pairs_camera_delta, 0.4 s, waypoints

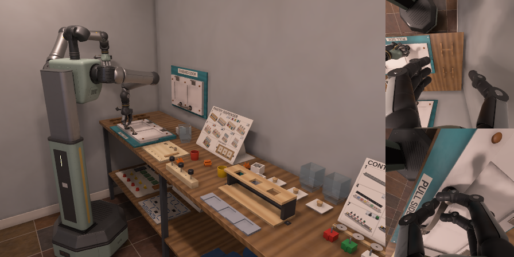R -528 -34 2379, -1 95 32, 32 -30 90, 37, tips 0 -30 145, 23 -13 126, 0 25 147, -23 -13 126. L -732 -486 2524, 0 95 31, -44 -28 85, 76, tips 0 48 145, 23 -46 147, 0 -46 146, -23 -46 147. Base. Camera 1619, 0 -95 -32

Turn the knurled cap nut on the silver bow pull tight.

R: position x=+0 y=-2 z=-1 rotation rx=+0.0 ry=-1.9 rz=-0.6 grip=-5 thumb thumb_x=+0 thumb_y=+4 thumb_z=+1 index index_x=+0 index_y=+0 index_z=+0 middle middle_x=+0 middle_y=-1 middle_z=-1 ring ring_x=+0 ring_y=+0 ring_z=+0 | L: position x=+0 y=+0 z=+0 rotation rx=+0.0 ry=+0.0 rz=+0.1 grip=+1 thumb thumb_x=+0 thumb_y=+0 thumb_z=+0 index index_x=+0 index_y=+0 index_z=+0 middle middle_x=+0 middle_y=+0 middle_z=+0 ring ring_x=+0 ring_y=+0 ring_z=+0 | base forward=+0 left=+0 turn_left=+0.0
